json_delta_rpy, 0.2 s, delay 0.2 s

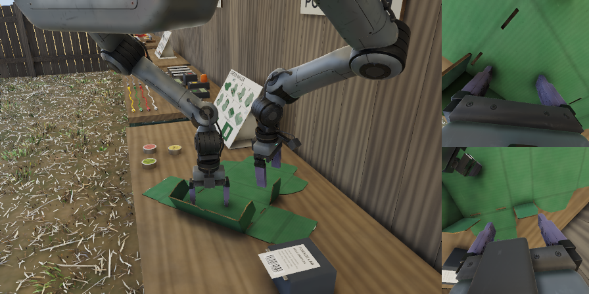R 406 -123 123, 16 -1 -99, 99 -5 16, 94. L 328 42 15, 0 0 -100, 53 -85 0, 93. Base. Camera -461 -436 611, 80 44 -40, 48 -88 -2

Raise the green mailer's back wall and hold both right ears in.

{"right": {"position": {"x": 11.9, "y": -3.0, "z": -29.4}, "rotation": {"roll": -0.3, "pitch": 1.6, "yaw": 0.5}}, "left": {"grip": 1.00}}
